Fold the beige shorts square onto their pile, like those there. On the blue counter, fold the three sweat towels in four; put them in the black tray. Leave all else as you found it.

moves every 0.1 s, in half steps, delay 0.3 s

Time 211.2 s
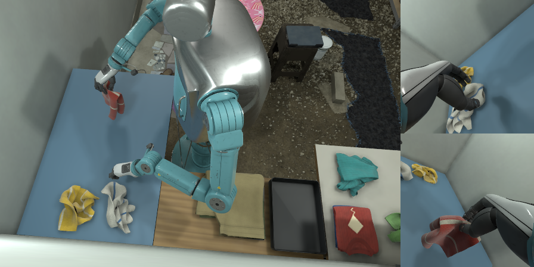C566 R399747417483598489416480449005t516536624i522555627m504557625e459708501 L425767325483599499598517510048t515485625i521422626m504422626e522721294

hold
hold
hold
hold
hold
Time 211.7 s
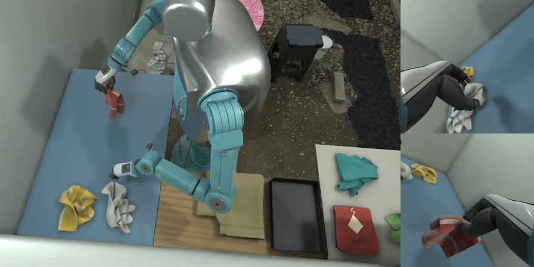C566 R399747417483598489416480449005t516536624i522555627m504557625e459708501 L425767325483599499598517510048t515485625i521422626m504422626e522721294

hold
hold
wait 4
R498496490500502500500
R497492478500506500500
R497486466500512500500
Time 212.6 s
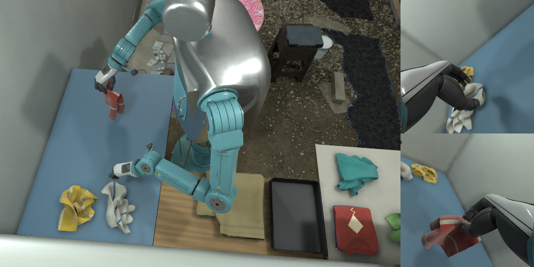C566 R399747417483598489416480449005t516536624i522555627m504557625e459708501 L425767325483599499598517510048t515485625i521422626m504422626e522721294

R495482456500514500500
R494480452500514500500
R494480452500516500500
R496480452500516500500
R496480452500516500500
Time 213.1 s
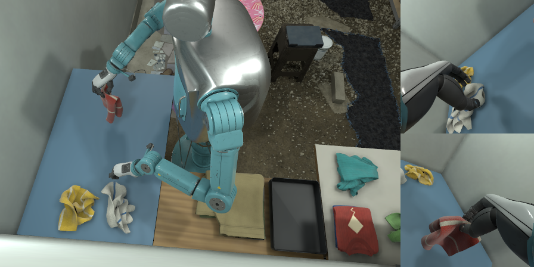C566 R398744408482598491412480458005t515536624i522555627m504557625e455714490 L425767325483599498598517510048t515485625i521422626m504422626e522721294

R494480452500516502500t504530487
R494480452500514502500m501489495
R494480452500514500500e478504433
R494480454500514500500i497476489
R496484462500512500500
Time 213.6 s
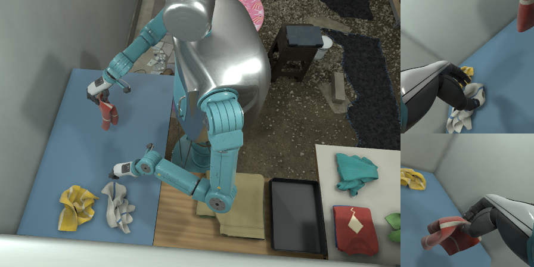C566 R396739396480598494407479471005t514536624i522555627m504557625e451720472 L425767325483599498598517510048t515485625i521422626m504422626e522721294

R496490472500510500500
R499494484
hold
hold
hold
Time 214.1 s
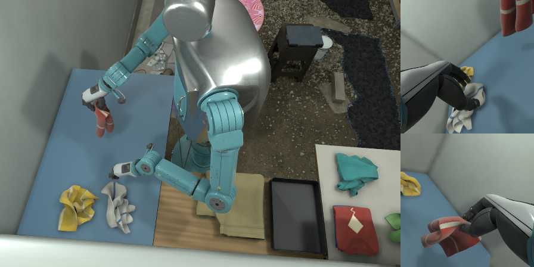C566 R395735387480598496404480480005t514536624i522554627m505557625e447720460 L425767325483599499598517510048t515485625i521422626m504422626e522721294

B500500501
B498502505
B496504512
B493507520
B491509528
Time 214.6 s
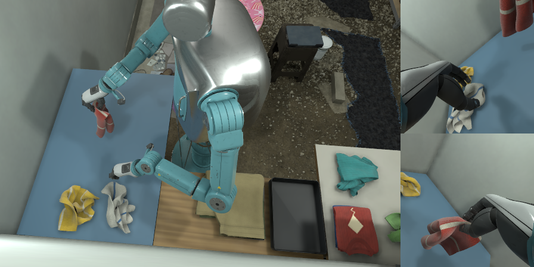C566 R395735386480598495404480479005t514536624i522554627m505557625e447720459 L425767324483599498598517510048t515485625i521422626m504422626e523721294

B488512535
B486514541
B484515547
B482517553
B479519558
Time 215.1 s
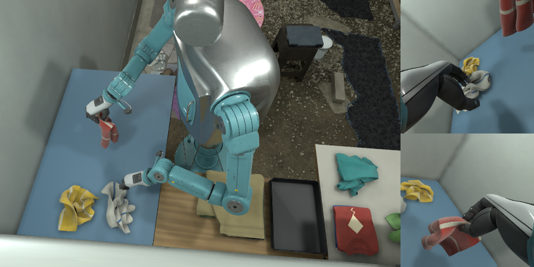C566 R404735369481598493407480468005t515536624i522554627m505557625e447720447 L441767311483599496596517522048t515485625i521422626m504422626e542721292

B478521563
B476522568
B475523572
Rt503531486 B474524575
B472524578
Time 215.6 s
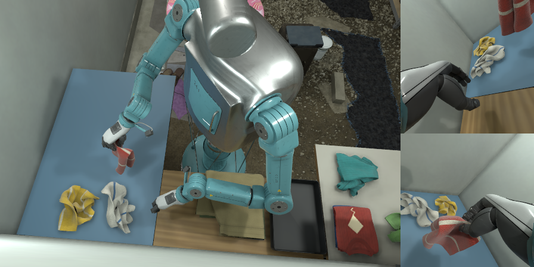C566 R428735337483598489417480448005t516536624i522554627m505556625e452720424 L477767289485599493589517543048t515485625i521422626m504422626e579721294

B471525580
B471526582
B471526582
B471526582
B471525582
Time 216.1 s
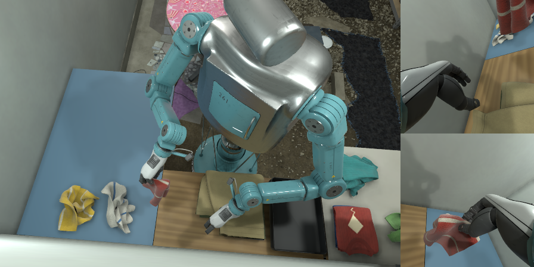C566 R469735306487598485436480426004t517536624i522555627m505556625e466720396 L530767275487599489572517568048t515485625i521422626m504422626e626721310

B472525581
B473525578
B473524576
B474523573
B476522569
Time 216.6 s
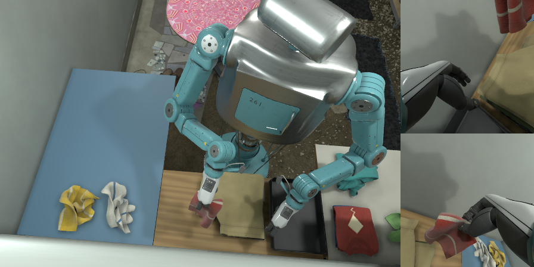C566 R524735287493598481465480409004t519536625i522555627m505555625e488720372 L592767279492599485545517588048t515485625i521422626m504422626e667721341

B478521564
B480519560
B481518554
B483516548
B485514542
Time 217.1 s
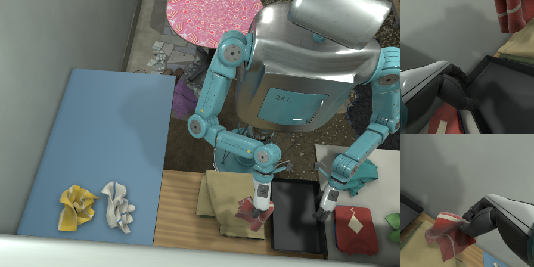C566 R563735286497598480487480403004t520536625i522555627m505554625e511720359 L631767293495599484523517596048t515485625i521422626m504422626e692721375

B488512536
R498500498 B491509529
B493507522
Rt499531486 B495505515
B497503507
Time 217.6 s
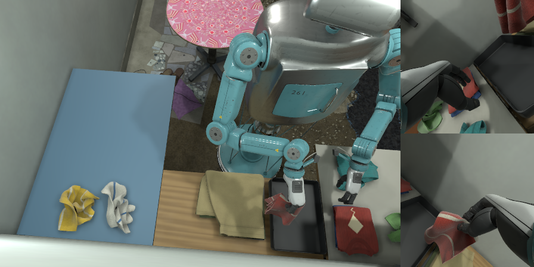C566 R589735290500598480502480402004t520536625i522555627m505554624e526720354 L655767307498599483508517598048t515485625i521422626m504422626e703721398

hold
hold
hold
hold
hold
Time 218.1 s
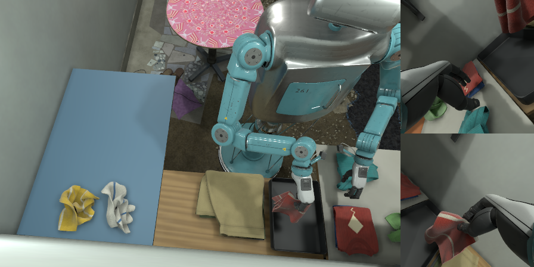C566 R593735291501598480505480402004t520536625i522555627m505554624e529720354 L659767310499599483506517598048t515485625i521422626m504422626e705721402

hold
hold
hold
hold
hold
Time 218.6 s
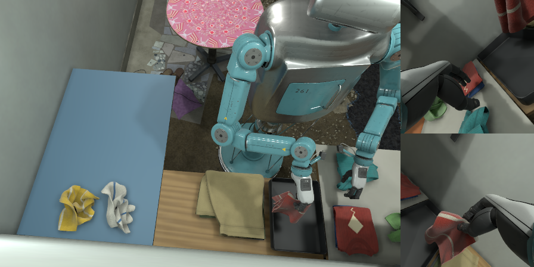C566 R593735291501598480505480402004t520536625i522555627m505554624e529720354 L659767310499599483506517598048t515485625i521422626m504422626e705721402

hold
hold
hold
hold
hold
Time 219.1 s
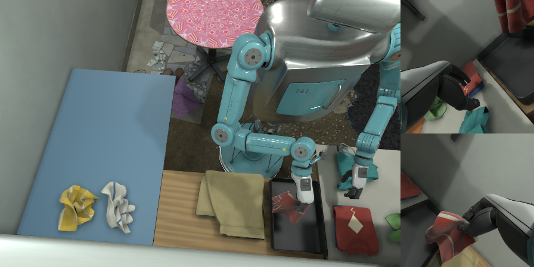C566 R593735291501598480505480402004t520536625i522555627m505554624e529720354 L659767310499599483506517598048t515485625i521422626m504422626e705721402

hold
hold
hold
hold
hold
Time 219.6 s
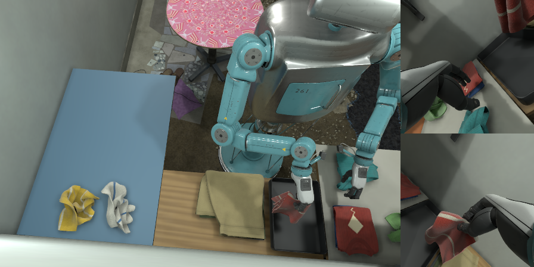C566 R593735291501598480505480402004t520536625i522555627m505554624e529720354 L659767310499599483506517598048t515485625i521422626m504422626e705721402

hold
hold
hold
R509500492
R517500482498502500500
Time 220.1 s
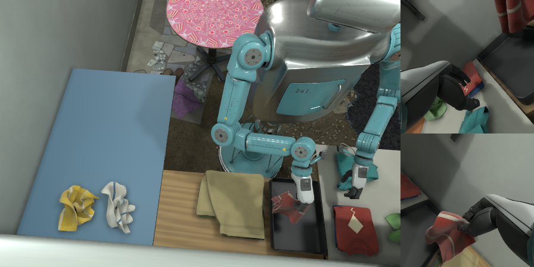C566 R593735291501598480505480402004t520536625i522555627m505554624e529720354 L659767310499599483506517598048t515485625i521422626m504422626e705721402

R526500470498504500500
R533500462498504500500
R536500458498504500500
R538502457496504499500
R536504458496506499500
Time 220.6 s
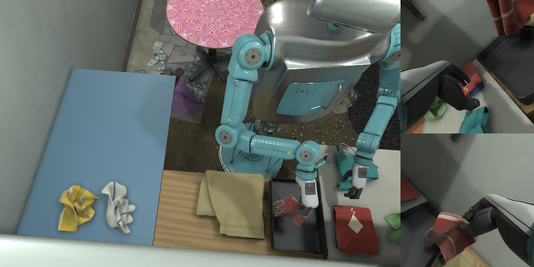C566 R599735284500598479502479402004t520536625i522555627m505554624e535719351 L659767310499599483506517598048t515485625i521422626m504422626e705721402

R534504456496506499500
R530510457496506501500
R526518458496506501500
R520530461
R516540468498502498500
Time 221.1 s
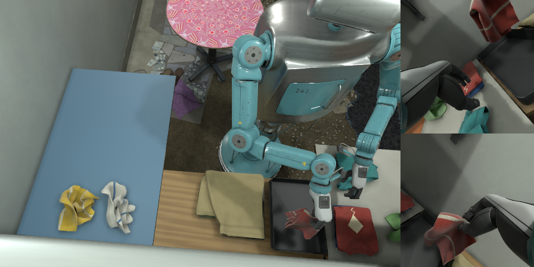C566 R607737274499597476498476403004t520536625i522555627m505554624e547715346 L659767310499599483506517598048t515485625i521422626m504422626e705721402

R511546477498502498500
R507552486498504498500e513500501
R507554492498502500500
R503552495
R502544500
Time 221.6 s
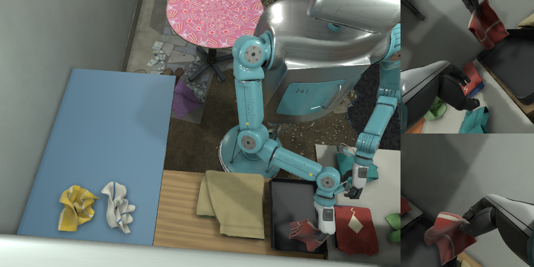C566 R611749266498597475494474404004t520536625i522555627m505554624e553714345 L659767310499599483506517598048t515485625i521422626m504422626e705721402

R500532500e500500500
R500518502e497496495
R500506500
hold
hold
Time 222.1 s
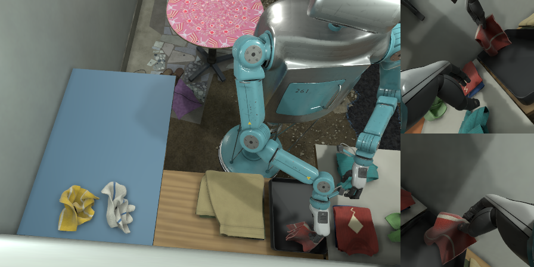C566 R612758266498597474494474404004t520536625i522555627m505554624e554714345 L659767310499599483506517598048t515485625i521422626m504422626e705721402

hold
hold
hold
hold
hold
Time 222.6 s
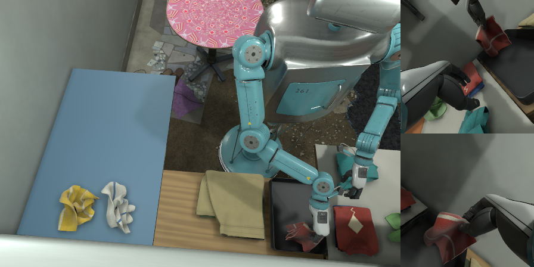C566 R612757266498597474494474404004t520536625i522555627m505554624e554714345 L659767310499599483506517598048t515485625i521422626m504422626e705721402

R500500498
R499508494
R498516492
R497528495e501496496
R498536498e499496494
